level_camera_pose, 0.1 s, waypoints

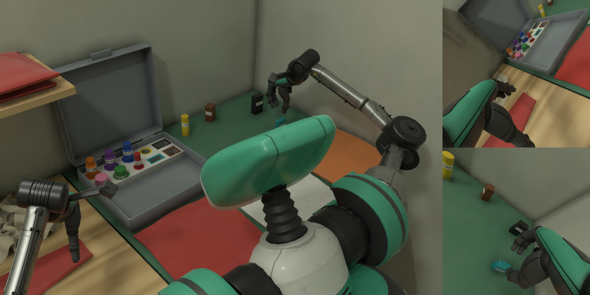R 189 695 1250, 8 100 6, -51 -1 86, 34, tips 15 22 124, 24 71 125, 6 71 125, -10 40 66, -21 39 59. L -298 658 644, 0 100 -1, 28 -1 -96, 96, tips 15 12 123, 21 -106 124, 4 -106 125, -13 -107 122, -28 -104 102. Base. Camera 789, 0 56 83, 100 0 0
R547674562508600506449499586034t500500500i500500500m500500500r500500500l500500500 L426665411500600499528499404096t500500500i500500500m500500500r500500500l500500500 B500500500

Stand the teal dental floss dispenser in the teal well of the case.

R550680563509599506449499586034m500499500 B499500500
